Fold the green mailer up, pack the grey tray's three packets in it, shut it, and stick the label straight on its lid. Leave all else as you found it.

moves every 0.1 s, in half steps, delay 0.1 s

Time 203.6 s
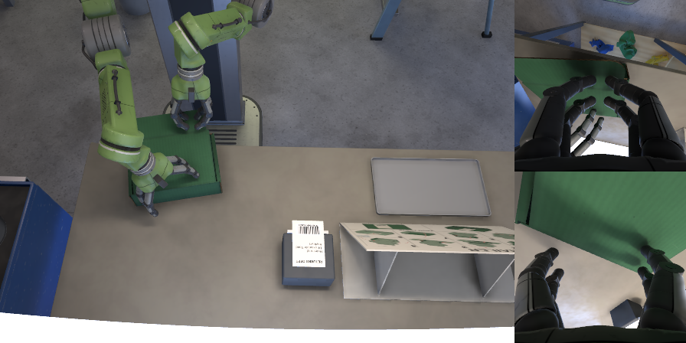C564 R440753361522598505571481567119t518431647i518566647m482569647r482431647e406697432 L452743404492596474598512514010t518513645i518487645m482487645r482513645e491716480

L502538498
R500498504498498500500i500499500 L500538502t500502501
R506496512498488500500i500507499 L500536502t500502501
R511496524498478500500i500509498 L500530502500500500500t500503501
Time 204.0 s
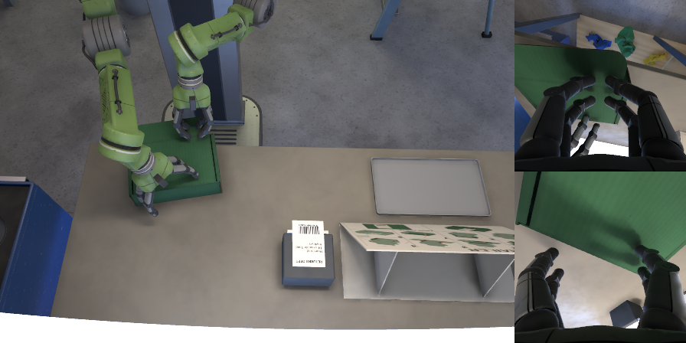C564 R440754361521598504570482569113t518431647i518560649m482569647r482431647e406697433 L452751403494596471598511517013t518514646i518485647m482485647r482515647e492718483

R513498528498474502500i500508498 L500522502
R511500528498476502500
R505504524492482502500 L498516500500500500500
R499510518488492504500 Lt501506503
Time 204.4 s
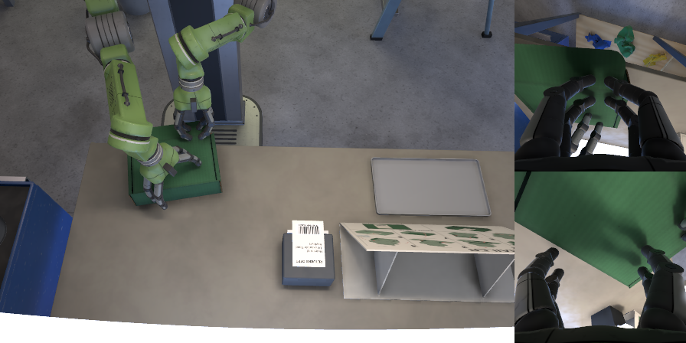C564 R443753367519598506557484581121t518431647i518568647m482569647r482431647e407698436 L453753403495596471598511517012t518513645i518485647m482485647r482515647e493719483

R496508506492504502500 L502514494500506500500t502506503
R494502492496510500500 L508514486500512500500t502507504
R494504486500514500500 L509514480500514500500
R495504482500514502500 L511514476500514502500t501509505
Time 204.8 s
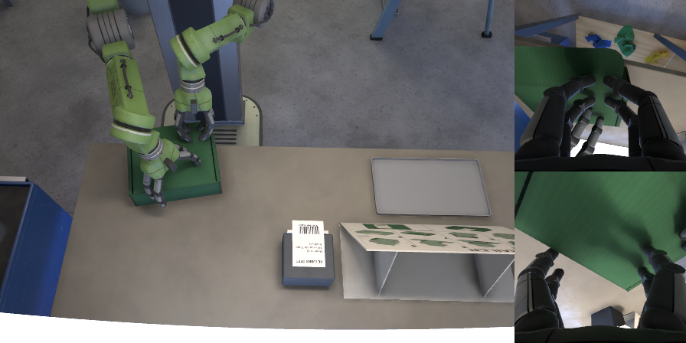C564 R442754368518598500559490580123t518431647i518570646m482569647r482431647e406701440 L453753401494596472599510512010t519511644i518485647m482485647r482515647e492719482

R495504484500514502500 L511516476500514502500t500511505
R496504486500514500500 L511516478498514500500t500512505
R494504486498514500500 L511514478498514500500t500514506
R494504488498514500500 L511514480500512500500t500515506
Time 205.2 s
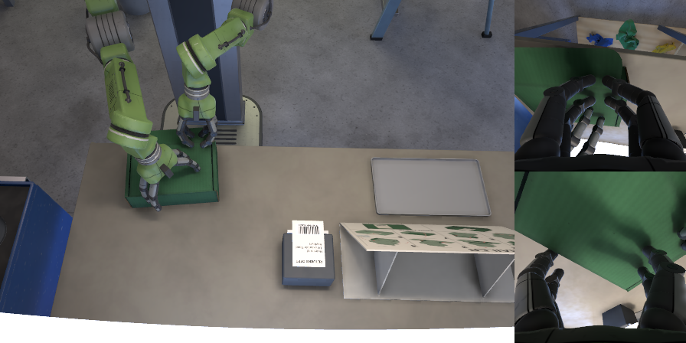C564 R441754365518598499567489573123t518431647i518570646m482569647r482431647e406700438 L455753397490596472599511502009t519510644i518485647m482485647r482515647e491719480

L510514486500508500500t500516506
R500504498 Lt500518506
Ri500498501 Lt500519506
Lt499520507
Rt501500500 L504512500t499521507
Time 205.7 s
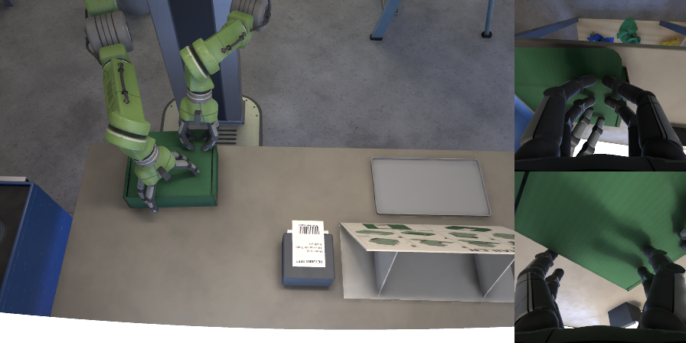C564 R440754363518598497570489570124t518431647i518570646m482569647r482431647e406700437 L456753395489596473599511498009t519510644i518485647m482485647r482515647e490719478

R500502500502496500500 L496498510502500502500t499523507
R498500500504490498500 L485484523506500504500
R500498500504492498500i500498500 L463482535512500508500t500517503
L443484544518500513500t500507501
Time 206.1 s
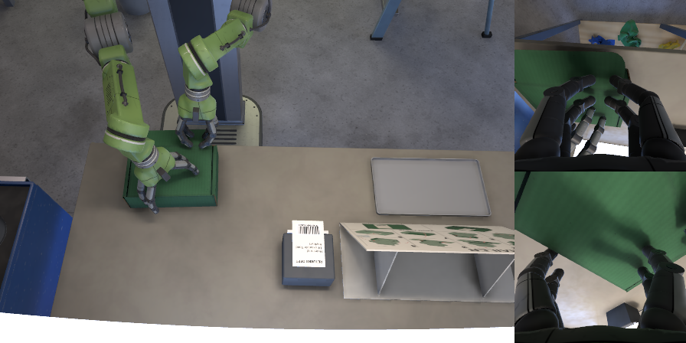C564 R440754363519598500568487573123t519430647i518570647m482569647r482431647e406700437 L454751397488596475599512498024t518525650i518485647m482485647r482515647e490718478

Ri500499500 L434484548523498515500t500498499
R498498504t499500500i500501500 L435488544521498515500t500487497
L455512531514498512500t500485496
Ri500501500 L479538519t500488497
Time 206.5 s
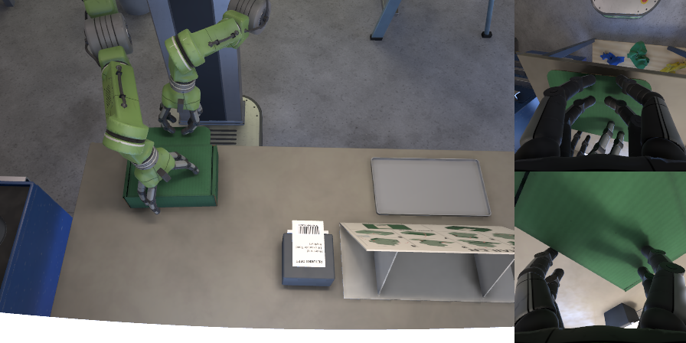C564 R440754363519598501567486573122t519430647i518568647m482569647r482431647e406699436 L441748406479597489598522502027t518528650i518485647m482485647r482515647e488717476

L494550504
L500550496
R500498500502500500500 L502546488
L500540486r500505503
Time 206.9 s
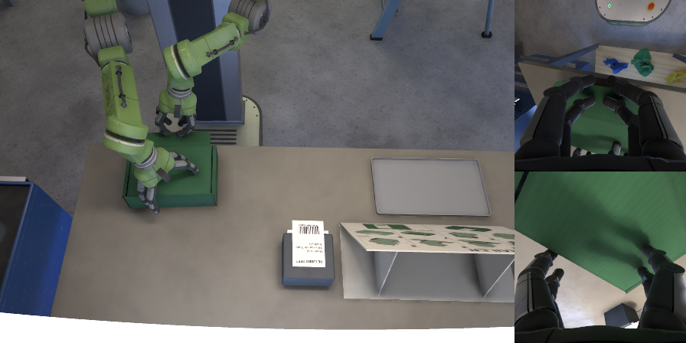C564 R440754363519598501567486573123t518430647i518570647m482569647r482431647e406699436 L438757408476597492597524503015t518516647i518485647m482485647r482511645e489719477

L498528506r500507504
R498498498502500498500 L499516532r500511505
R498492496512502494500 L499496544r500513506
R500486496520502491500 L499480542r500512505
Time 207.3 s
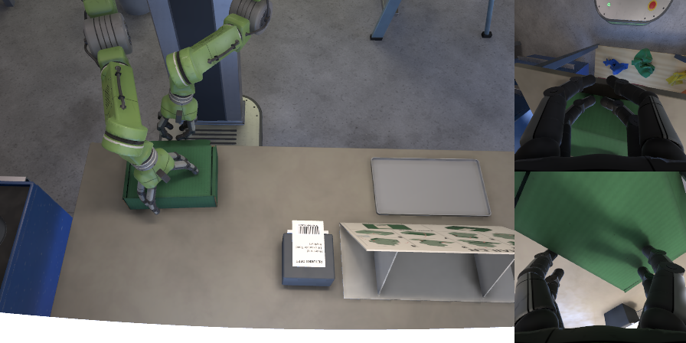C564 R440754363520598503567485573123t518430647i518569647m482569647r482431647e406699435 L438762410476597492597524503015t518516647i518485647m482485647r482510645e490720479

R500490498514502494500 L501482526r500507502
Lr500498499
Lr500495498
R498498502500500500500 Lr500495498
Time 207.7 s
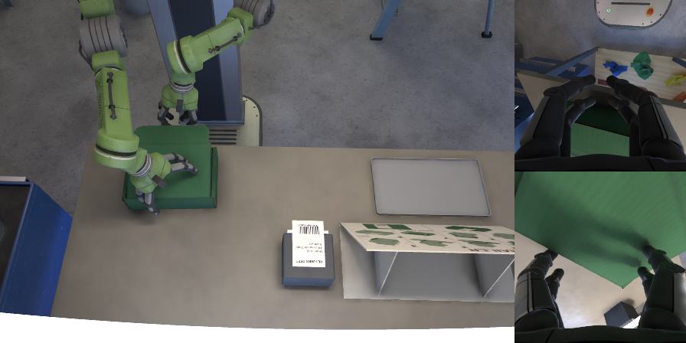C564 R440752362524596512567475570124t518430647i518569647m482569647r482431647e406694430 L438760415476597492597524503015t518516647i518485647m482485647r482520649e493720483

Rt501501500
L500496500502502500500
R502500500 L502478500504502500500
R502500494500502500500 L504462494506504502500
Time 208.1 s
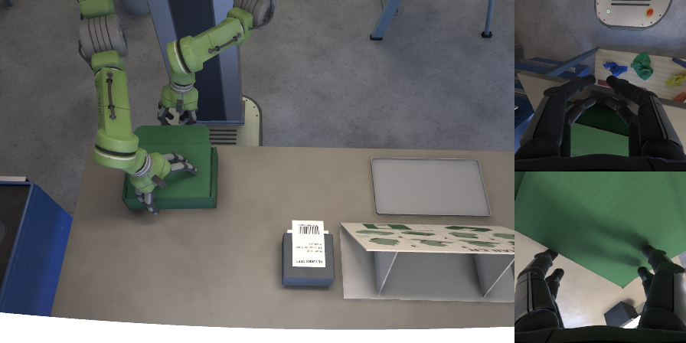C564 R440752362524596512567475570123t518431647i518569647m482569647r482431647e406694430 L438759415476597493597524503015t518516647i518485647m482485647r482516647e492720482

R500494492510506494500 L503468478
R498488490520508489500 L503484462
R496486490524506487500 L501492460
R496488492520506489500t500502501 L501492462500500498500
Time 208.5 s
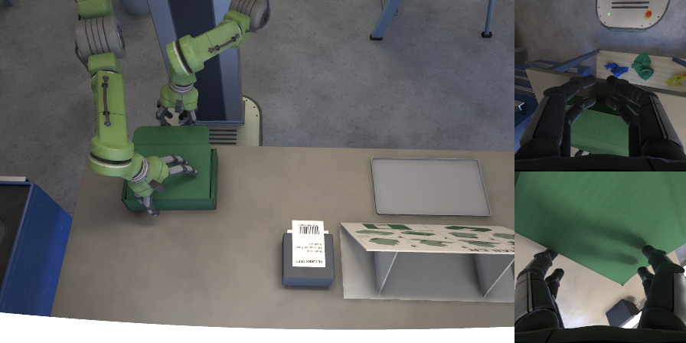C564 R440751360528594518568467566125t518428646i518569647m482569647r482431647e405690424 L439753411475597496597525502015t518516647i518485647m482485647r482516647e489719477

R498492496516508491500t500506502 L501492464m500499500
R500494498514508492500t501509503 L501492464
R500496500514508494500t502512504 L501492464
R500496502512508494500t502513504 L501492464m500497501
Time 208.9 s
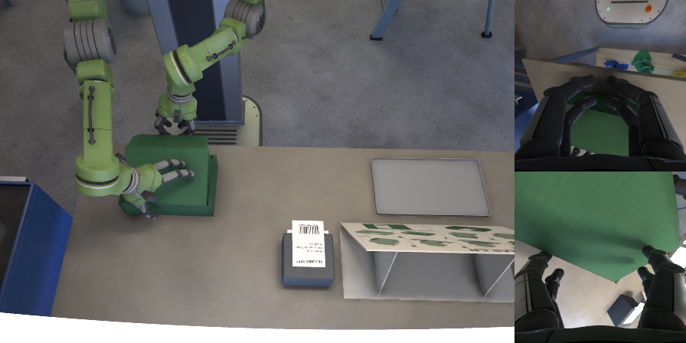C564 R440749358536589528567454559126t517423644i518569647m482569647r482431647e404684416 L439752403476597496597524501015t518516647i518485647m482487646r482516647e486717470

R500496502508508494500t502514504 L501496464
R500498502506508496500t502513504 L501498468m500496501
R500498502 L501498480
L500498492
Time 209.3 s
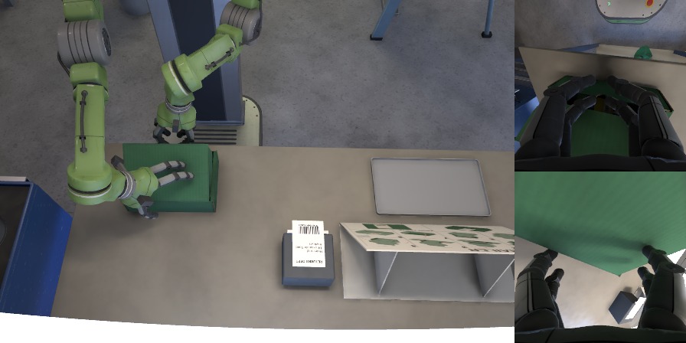C564 R439748357541586531567448553123t518431647i518570647m482569647r482431647e403681413 L439751395476597497597524502015t518516647i518485647m482486646r482516647e484716464

R502502512494496504500 L500500500498498500500
R505504518488492510500t501506501 L500500502496498500500
R505504516492494508500t501504500
Rt500501500i500497501 L500496502m500498500
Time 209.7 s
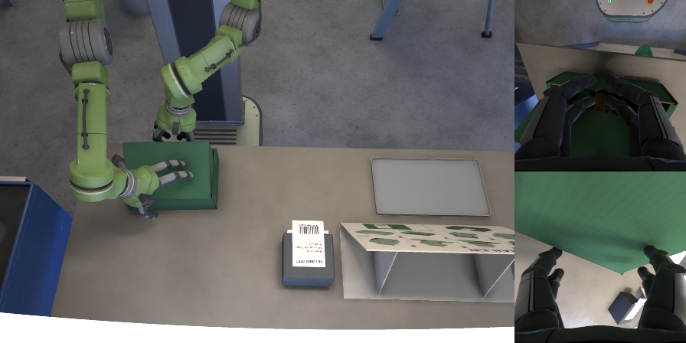C564 R440748358538588529568452556119t519437649i518572646m482569647r482431647e403683416 L439752394476597495597524502015t518516647i518485647m482484647r482516647e484716464

R500504506498498502500t500499499i500496501
Rt500497499
Rt500496499i500495502 Lr500499499
R500504506t499495499i500494502 L500498500498500500500
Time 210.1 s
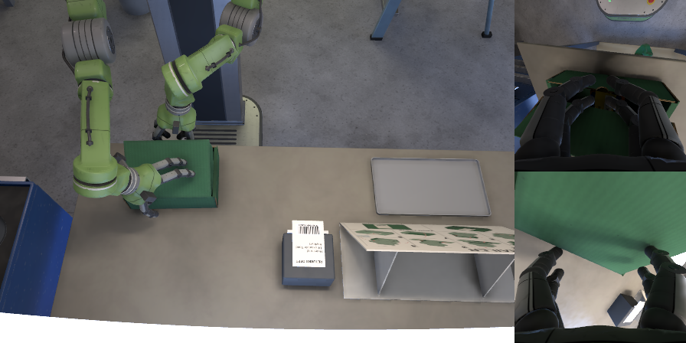C564 R440749358537589529567453557121t519436648i518573645m482569647r482431647e404683416 L439751395476597495597525502015t518516647i518485647m482483647r482516647e484717464

R502508508492496504500i500493502 L500500502492498498500m500501500
R502510512486494508500 L498502502484498499500
R502510514484494511500t500499500i500492503 L498502506482496501500
R502508512484494509500 L498502508482496501500
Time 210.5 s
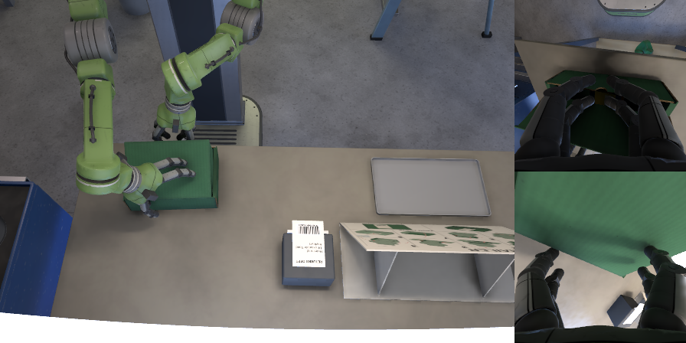C564 R440750359534590526567457560124t518432647i518572646m482569647r482431647e404685419 L439752395476597489597524502015t518516647i518485647m482484647r482515646e485718467

R502510512486494508500i500493503 L500504512486496498500
R500510510488496508500i500493502 L498502514490498500500m500501500
R500510508486496508500i500493502 L499498518494500500500r500500501
R500510510484496509500 L501492524498500500500
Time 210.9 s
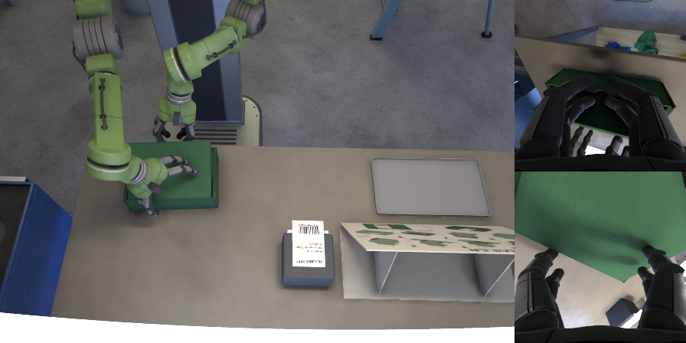C564 R440751360528594518568467566124t518431647i518570647m482569647r482431647e405690424 L439752397477595479597524502015t518516647i518485647m482484647r482515646e488719474

R500512512480496509500 L499482538504500500500
R502512512478496511500 L502472548510502500500t500502500i500497500m500498500r500502500
R502514512476496513500i500494501 L523472537512504494500m500497500
R502516510476496515500i500495501 L547474520514502490500m500498500
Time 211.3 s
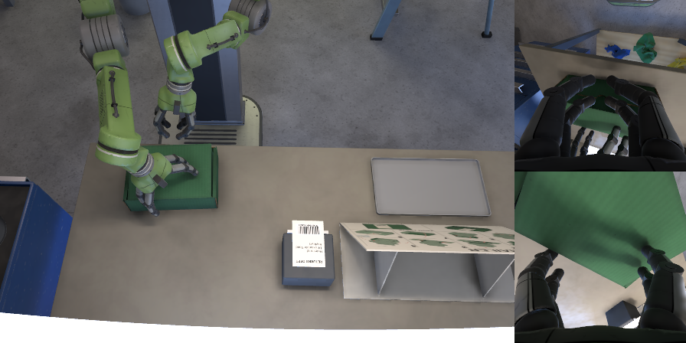C564 R440753361522597507568480571122t518431647i518568647m482569647r482431647e406696432 L439749404476595481597524502016t518516647i518485647m482485647r482516647e489719477

R500512508484498511500i500496501 L558476510514502488500t500503500i500497500m500497500r500504500
Ri500497501 L560476508512502486500t500502500r500502500
Ri500498501 L558478508511502484500t500504500i500495500m500495500r500505500
L554480508512502486500
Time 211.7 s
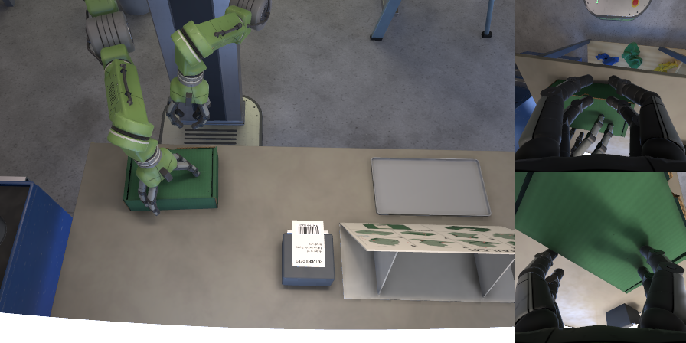C564 R441755362516599497567492573121t518430647i518567647m482569647r482431647e407700437 L451743407484598489599516502023t518520647i518481647m482481647r482519647e490715477

Ri500499501 L534486507
L512494504502500496500
Ri500499500
hold
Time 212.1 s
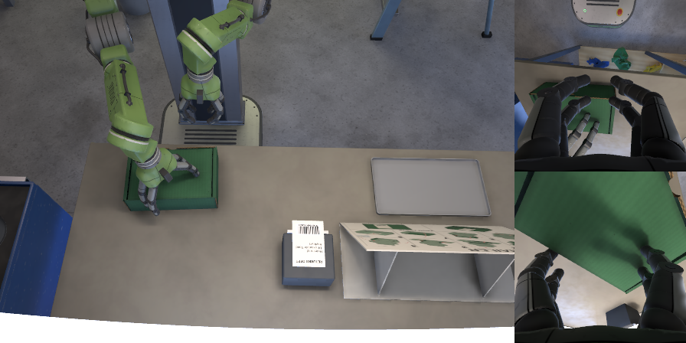C564 R440755362516599497567491573121t518431647i518567647m482569647r482431647e407700437 L458740408491599495600509502029t518522647i518478647m482478647r482522647e490710477

R498502502i500500499 L504500496500502500500
R500482498 L527506467498510496500
R498462492t500503500i500498500m500498500r500502500 L550510436494520494500t500502500i500498500m500498500r500502500
R494460492498494502500t500505501i500493502m500493502r500507502 L560512426492524492500t500504500i500496500m500496500r500504500
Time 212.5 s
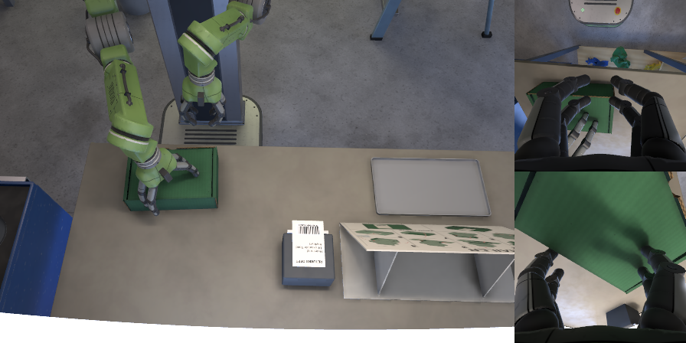C564 R440753362515599497567492574121t518431647i518567647m482569647r482431647e407699437 L461741405492600494600508499029t518522647i518477647m482477647r482522647e489710475

R486474496500490502500t500514503i500480504m500480504r500520504 L560510432492526490500
R480482499502488502500t500503499i500497499m500497499r500502499 L554506446492528490500i500498500m500498500
R476484501502486502500t500503499i500500498m500501498r500501498 L549500460490530490500
R476486503502484502500t500497498i500504497m500504497 L545496473490532488500
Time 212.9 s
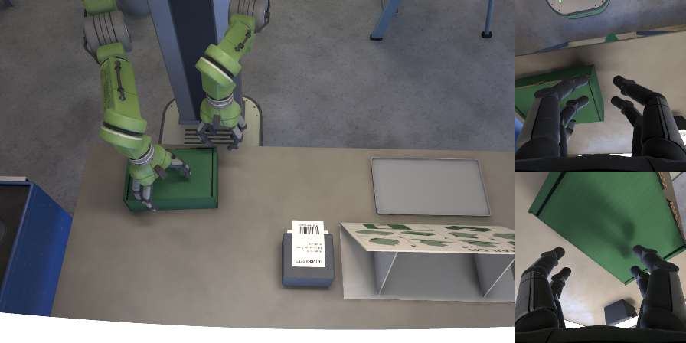C564 R438747360514599498563493577098t518441649i518555649m482556649r482444650e406696435 L473744390496599491598502479036t518526647i518474647m482474647r482526647e489709467

R476488505502484502500t500503500i500498499m500499499r500503499 L545494481490532488500
R476486503502484502500t500504500i500496500m500496500 L543494483490532488500
R476488501502484504500t500506500i500495500m500494500r500506500 L543494483490532488500
R476488501502486504500i500495500m500496500 L543494481490532488500
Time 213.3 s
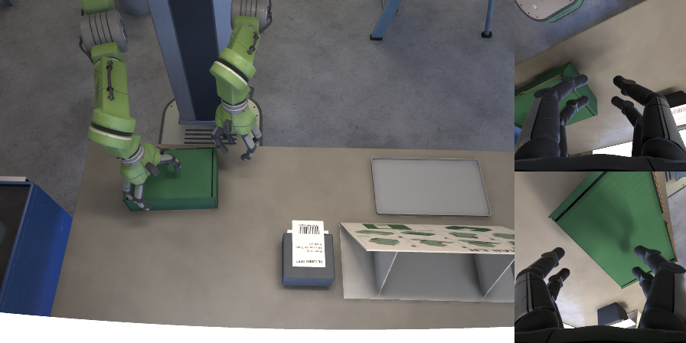C564 R432745360513599501553492584100t518441647i518557647m482559647r482442647e405695434 L484743384501599484590492456037t518526647i518474647m482474647r482526647e490709466

R476490503502486502500t500505500i500495500m500494500r500506500 L543496481492532488500
R476488503502484502500t500509500i500495500m500491500 L543496479492534488500
R476488503502484502500t500509500i500493500m500493500r500506500 L543496475490534488500
R476486501502486502500t500508500i500495500m500490500r500510500 L543496471490532490500
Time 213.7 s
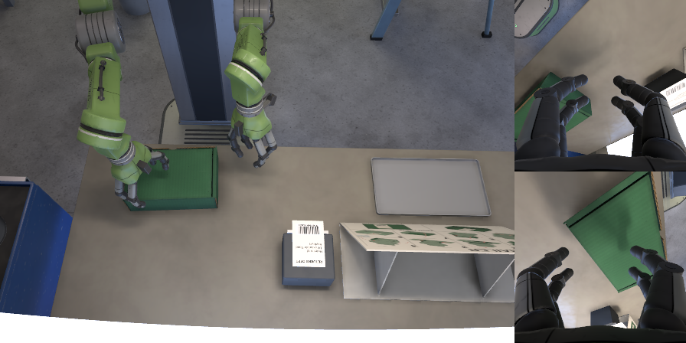C564 R427742360511599504543492590087t518448647i518551647m482552647r482448647e404693432 L493742379504597477575482436037t518526647i518474647m482474647r482526647e491709466

R476488503502486502500t500506500i500493500m500494500r500511500 L543496467492532490500
R476488503502486502500t500505500r500510500 L543496463490532488500
R476490503502486502500t500505500i500493500m500494500r500505500 L543496461490532488500
R476488501502484504500t500506500r500505500 L545498459490532488500
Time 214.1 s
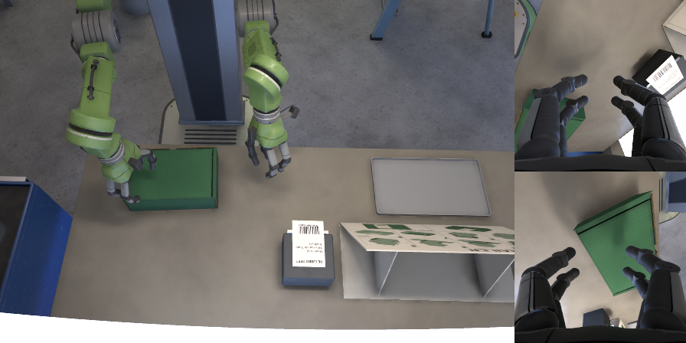C564 R422740361509599507533491594071t518457647i518544647m482544647r482459647e402692431 L503741371504595469555472421037t518526647i518474647m482474647r482526647e493709462

R476486501502484504500t500506500i500493500m500493500r500505500 L545498455490532490500
R476486503502486502500t500505500i500490500m500490500r500505500 L544498453490532490500
R476488503502486502500t500507500i500493500m500493500r500507500 L544498453490532488500
R476488503502484502500i500490500m500490500 L544498453490532488500
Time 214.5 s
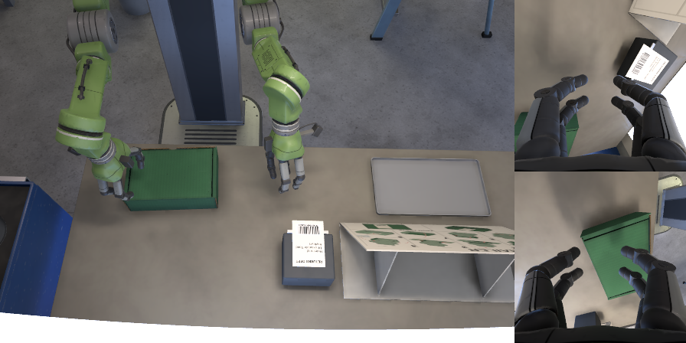C564 R417737361506599509522490597057t518464647i518536647m482536647r482464647e401690430 L513741361503592462531463413037t518526647i518474647m482474647r482526647e496709456

R476488501502484502500t500507500r500507500 L544498453490532488500
R476488503502486502500t500506500i500495500r500506500 L542498453490532488500
R476488503502486504500t500508500i500494500m500494500r500508500 L541496457492530490500
R476488503502484504500i500495500m500494500 L525498475494518494500
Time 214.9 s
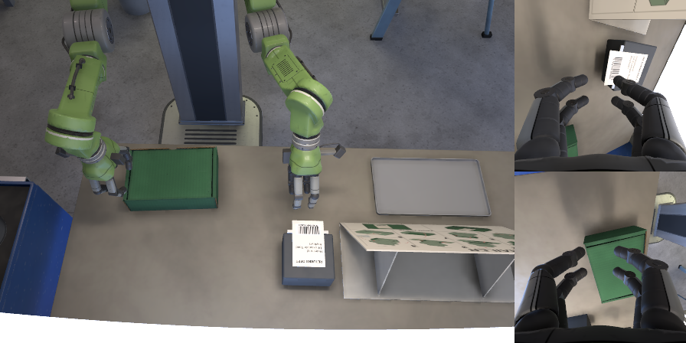C564 R412735361504599511511489599040t518472647i518527647m482527647r482471647e399688429 L522741349500589455506455411037t518526647i518474647m482474647r482526647e501707448

R476488503502484502500t500508500i500493500m500492500r500508500 L508498494
R474488503502486502500i500490500e494478494 Le498470504
R476488505502486502500t500506500i500495500m500494500r500506500
R484492505t500505500i500495500m500494500r500506500 L498498502500500500500
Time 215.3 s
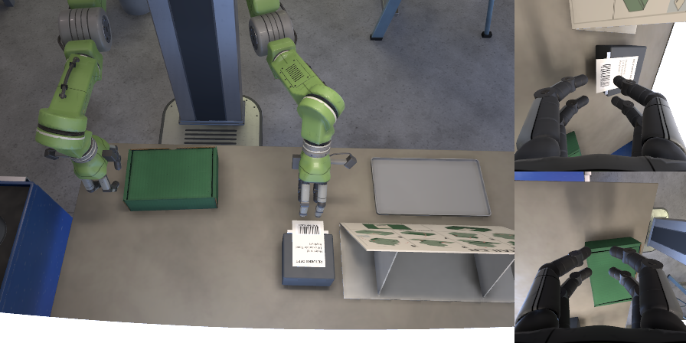C564 R407733361500599513500487599024t518481647i518520647m482520647r482479647e398685428 L526741346498588453498453412037t518526647i518474647m482474647r482526647e503706446

Rt500506498i500493498m500492498r500508498 L498498502
Rt500512495i500483493m500483493r500517493
Rt500502499i500498499m500497499r500503499
R500498502t500497502i500504502m500504502r500497502 L500502500
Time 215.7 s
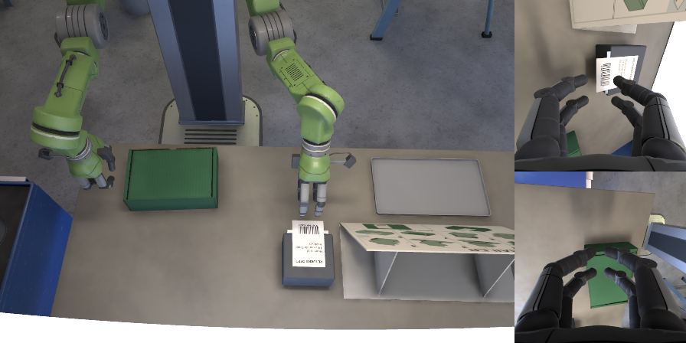C564 R405732361499599514496486599006t518489645i518511645m482510645r482489645e398684428 L526741346498588453497453412037t518526647i518474647m482474647r482526647e503706446

Rt500494503 L500522490
Ri500504502 L501542480
L501546476500498500500
Rr500499500 L499540478
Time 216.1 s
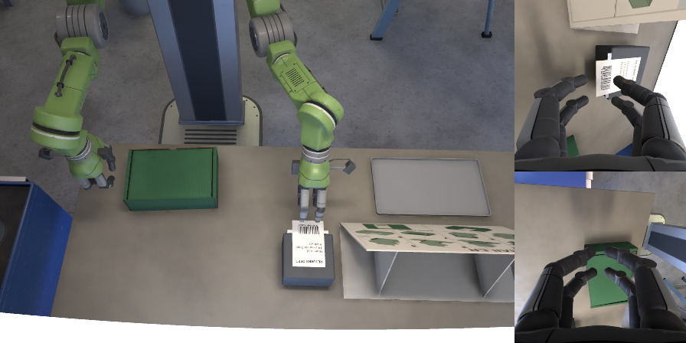C564 R405732361499599514496486599012t518486647i518514646m482514647r482487647e398684428 L526746343498588453498453412037t518526647i518474647m482474647r482526647e503706444

L497530484
L498520490
L498508496
hold
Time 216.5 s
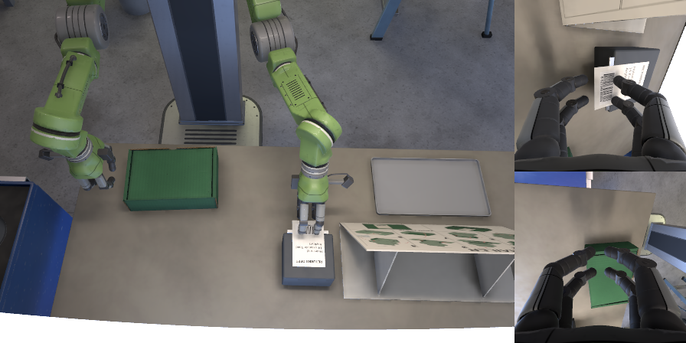C564 R405732361499599514496486599012t518486647i518514646m482514647r482486647e398684428 L526754339498589454498454411037t518526647i518474647m482474647r482526647e504706441

L498498502
Lt500496500i500503500m500503500r500496500
Lt500496499i500505499m500504499r500495499
L500498502t500491497i500512496m500512496r500488496
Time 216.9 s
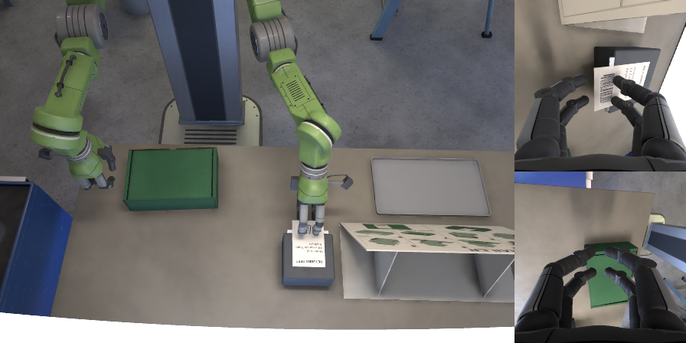C564 R405732361499599514496486599012t518486647i518514646m482514647r482486647e398684428 L526754339499588453498453412034t518524647i518475647m482475647r482525647e504707441

Lt500498499i500502499m500502499r500498499
Lt500495499i500506499m500506499r500493499
Lt500501501i500498502m500498502r500502502
Lt500498501i500502501m500501501r500498501
Lt500500501i500499501m500499501r500501501
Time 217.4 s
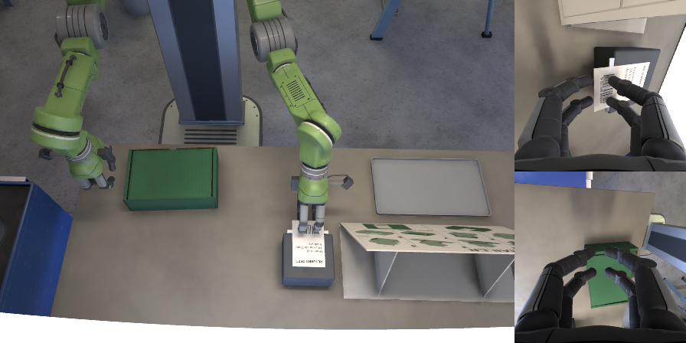C564 R405732361499599514496486599012t518486647i518514646m482514647r482486647e398684428 L526754339499588453498453412021t518519646i518482646m482481646r482518646e504707441

Lt500495499i500508498m500508498r500492498
Lt500489496i500517494m500517494r500483494
Lt500485494i500522491m500522491r500477490
Lt500491496i500515494m500516494r500483493
Lt500495498i500512495r500484493
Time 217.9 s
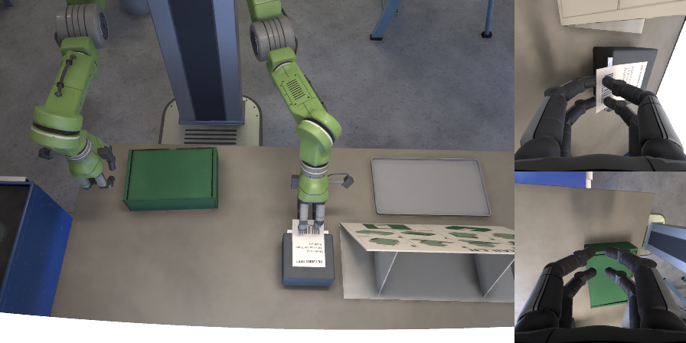C564 R405732361499599513496487599012t518486647i518514646m482514647r482486647e398684428 L526753339499588452498452412001t518509643i518492643m482492643r482513645e504706442

L498508502t500494497m500509496r500482492
L498506502i500510495
L498506504
Lm500510496
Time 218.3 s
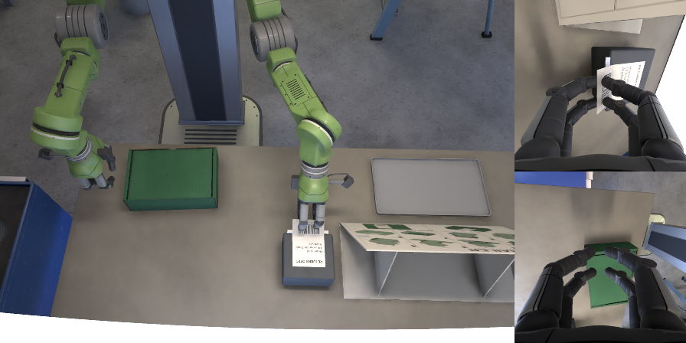C564 R405732361499599514496486599012t518486647i518514646m482514647r482486647e398684428 L526752338499588452498452412000t518508642i518493642m482493642r482512644e504706441

L498506506
Lm500509496
hold
Li500509496
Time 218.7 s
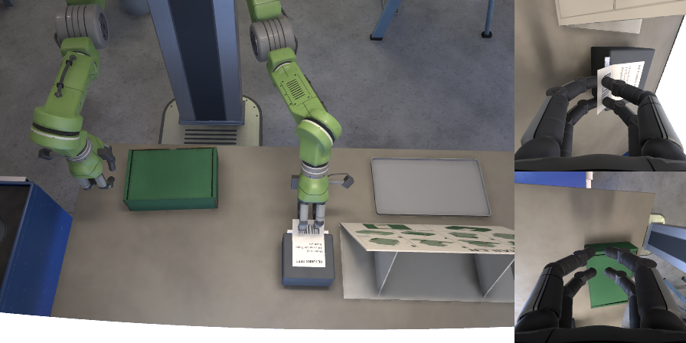C564 R405732361499599514496486599012t518486647i518514646m482514647r482486647e398684428 L526752338499588452498452412000t518508642i518493642m482494643r482511644e504706441

L498504504
L498490494
L499472482
L499462476r500487494
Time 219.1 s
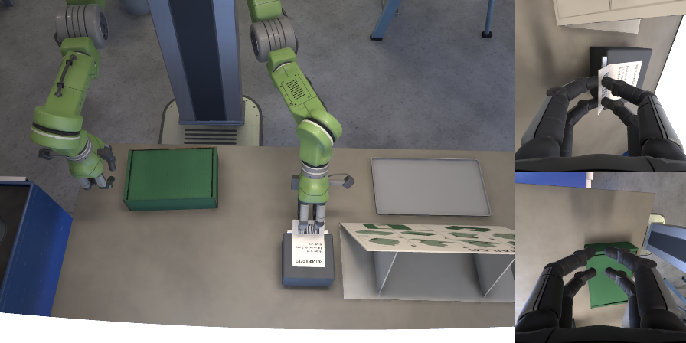C564 R405732361499599514496486599012t518486647i518514646m482514647r482486647e398684428 L526750337499588453498453412000t518508642i518495642m482494642r482508643e504706440

L499456474t500495498r500490495
L499454474i500506498r500491496
L499454474t500494498
L499454474
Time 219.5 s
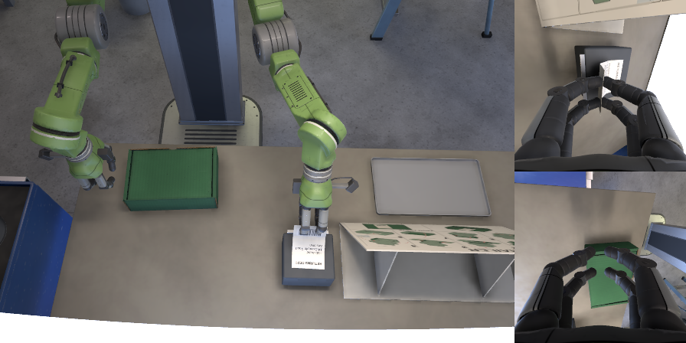C564 R405732361499599514496486599012t518486647i518514646m482514647r482486647e398684428 L526742331499588453498453412000t518508643i518496642m482495642r482507643e505701434

L497454474
L497456474i500506497
L499456476
L499448480
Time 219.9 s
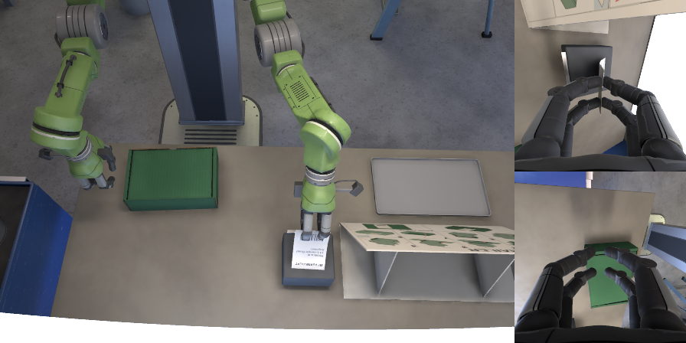C564 R405732361499599514496486599012t518486647i518514646m482514647r482486647e398684428 L526732324499588453498453412000t518508643i518495642m482495642r482507643e506695427

L498444486t500494497
L498462494
hold
hold
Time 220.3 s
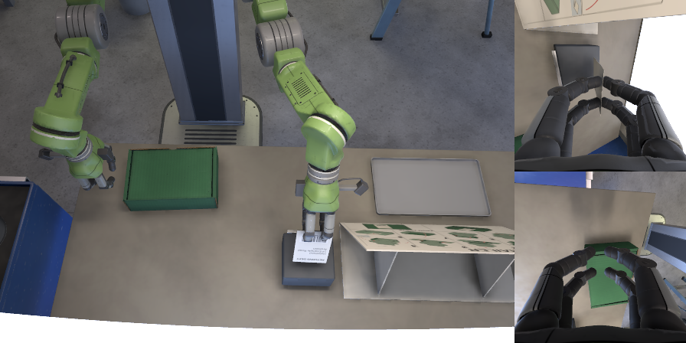C564 R405732361499599514496486599012t518486647i518514646m482514647r482486647e398684428 L526723321499588453498453412000t518508643i518495642m482495642r482507643e507689423

hold
L465500521498500500500
L429502542496498500500
L416502551494498498500t500494496
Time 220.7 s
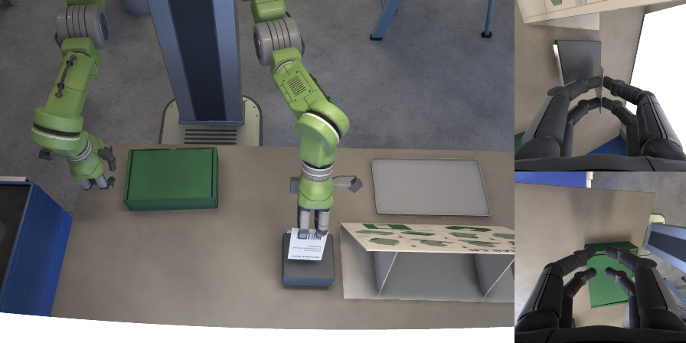C564 R405732360499599514496486599012t518486647i518514646m482514647r482486647e398684428 L521724324498588453498453412000t518508643i518495642m482495642r482507643e505691425

L416502551
L416504549496498500500
L417504547496498502500
L419504547496498500500
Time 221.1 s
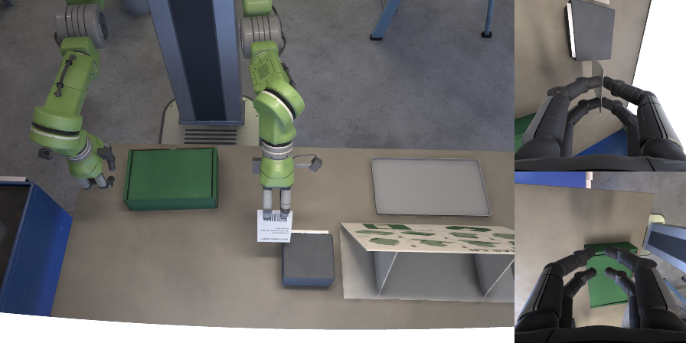C564 R404732361499599514496486599012t518486647i518514646m482514647r482486647e398684428 L503724335500586449500449414000t518508642i518496642m482495642r482507643e496700436

L419504547496500500500
L418504549496500500500
L418502549496498500500r500491496
L418504549496498500500
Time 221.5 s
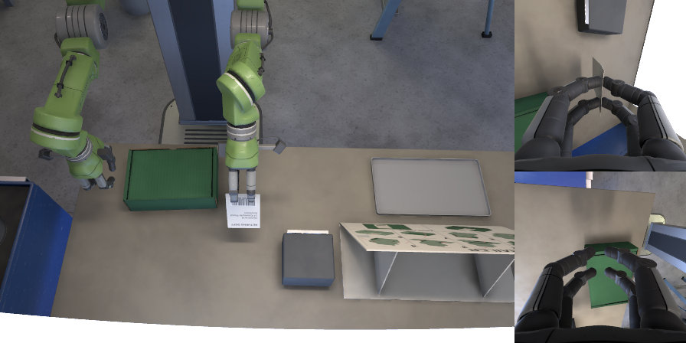C564 R405732361499599514496486599012t518486647i518514646m482514647r482486647e398684428 L485725345501584446500446416000t518508642i518496642m482495642r482507643e490705447

L420504549496500500500
L419504547496500502500
L419504547496498502500i500505498
L420504549496498500500t501493497
